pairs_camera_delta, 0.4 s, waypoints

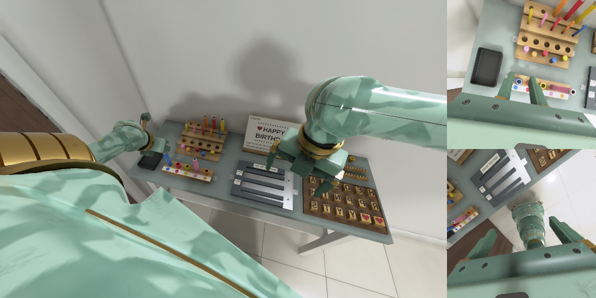R 165 68 403, 0 62 79, 81 46 -36, 110. L -245 -6 688, 14 15 98, 96 21 -17, 31. Base. Camera 1489, 0 -62 -79

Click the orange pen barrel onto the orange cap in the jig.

R: position x=+0 y=+0 z=+0 | L: position x=+84 y=-104 z=+70 rotation rx=-0.1 ry=+0.0 rz=+0.0 | base forward=+0 left=+0 turn_left=+0.0
